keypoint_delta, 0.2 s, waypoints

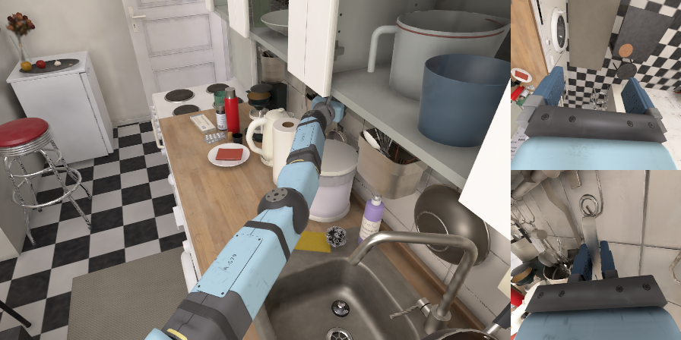R 253 452 1001, 59 -12 79, 80 7 -59, 17. L -587 202 458, 0 100 0, -94 0 -34, 94. Camera 846, -2 59 81, 100 4 0

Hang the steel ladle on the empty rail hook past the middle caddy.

R500499500514505490487503510 L500500500
